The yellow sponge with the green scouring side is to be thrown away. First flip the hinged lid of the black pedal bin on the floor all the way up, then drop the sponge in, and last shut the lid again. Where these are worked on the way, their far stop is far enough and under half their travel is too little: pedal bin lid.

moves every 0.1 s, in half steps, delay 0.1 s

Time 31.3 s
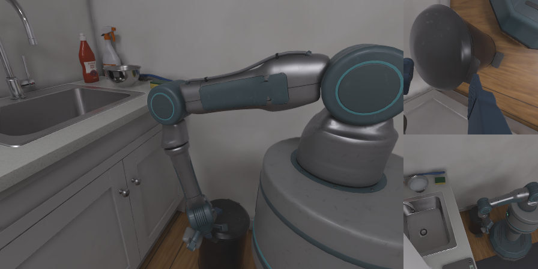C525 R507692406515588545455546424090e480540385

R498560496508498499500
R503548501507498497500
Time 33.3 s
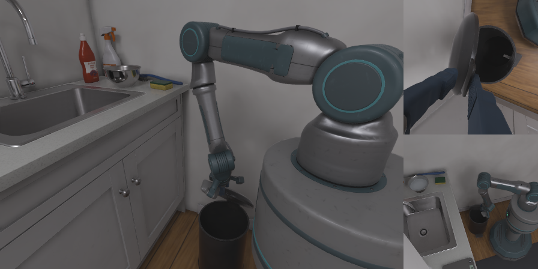C525 R522652432508589545454544423021e500504414

R547446577502498505500
R548456579502498504500
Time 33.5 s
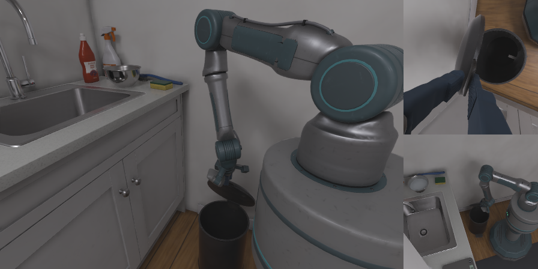C525 R527645440506589546454543422014e510496420

R547466577501500502500
R542478571499500503500
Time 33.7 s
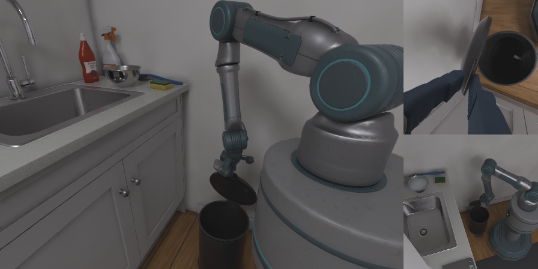C525 R532641449505589546454542422014e521490425

R538486560
R533490551
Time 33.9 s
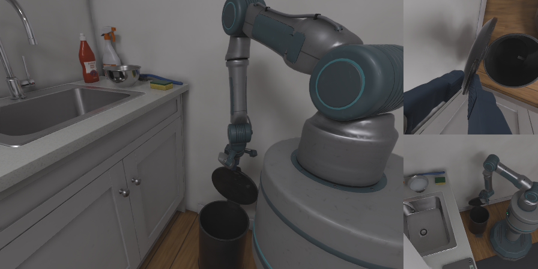C525 R537639457504589545454541422014e530486429

R528494544
R523498538500500500500
